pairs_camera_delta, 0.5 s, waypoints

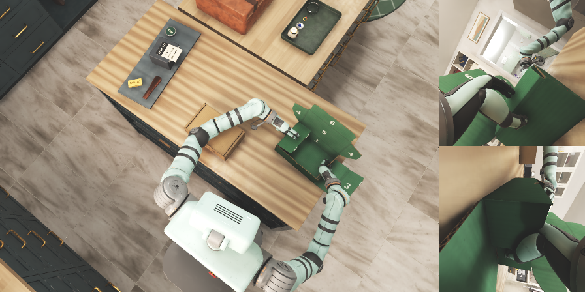R 493 87 1428, 48 -37 79, -67 -74 6, 0, tips 9 34 104, 18 42 105, 1 44 105. L 320 -49 1414, 61 44 66, -57 -33 75, 49, tips 12 -9 104, 18 -70 105, 4 -71 105. Base. Camera 1444, -4 -28 -96

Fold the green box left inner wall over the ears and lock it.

R: position x=+2 y=+1 z=+6 rotation rx=+1.1 ry=+0.8 rz=-0.7 thumb thumb_x=+6 thumb_y=+31 thumb_z=-17 index index_x=-3 index_y=-21 index_z=-12 middle middle_x=+3 middle_y=-11 middle_z=-6 | L: position x=+4 y=+7 z=+18 rotation rx=+8.8 ry=-9.5 rz=+2.4 grip=-9 thumb thumb_x=+1 thumb_y=-6 thumb_z=+0 index index_x=+0 index_y=+4 index_z=+0 middle middle_x=+0 middle_y=+2 middle_z=+0 | base forward=+0 left=+0 turn_left=+0.0
